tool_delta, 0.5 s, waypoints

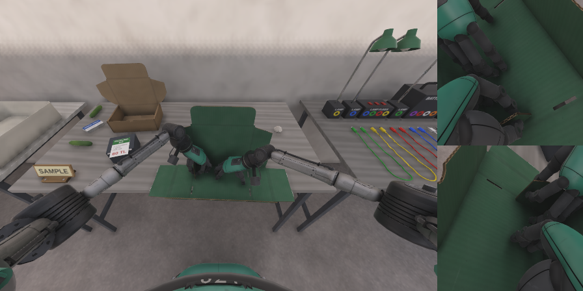R 49 581 357, -1 100 2, -97 -1 25, 96, tips 16 -12 123, 21 106 124, 2 109 125, -13 107 122, -28 104 102. L -110 554 384, -30 95 1, -95 -30 -2, 21, tips 22 -48 121, 24 -61 123, 4 -106 125, -12 -107 122, -28 -102 104. Base. Head 0 43. Camera 1377, 0 72 70, 100 0 0

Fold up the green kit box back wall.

R500497514506502500500t499499500i500500500m501492502r500500500 L496496521493501501486t499475485i496519493m500500500r500500500l499492495 B500500500
